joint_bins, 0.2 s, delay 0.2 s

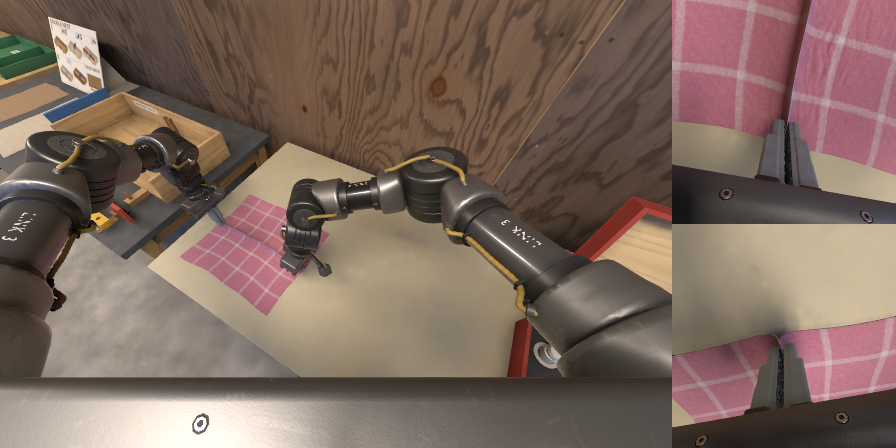R joints 76 -10 -108 78 -61 -17 116, 454 109 24, 11 18 -98, -86 51 0, 3. L joints 82 26 -126 44 -56 34 -4, 611 377 23, -10 -18 -98, -86 51 0, 3. Torso joints 794. Base. Head 0 54. Camera 125 1 680, 59 0 -81, 0 -100 0

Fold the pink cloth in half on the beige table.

128 128 128 128 128 128 128 12 128 128 128 128 128 128 128 13 128 128 128 128 128 128
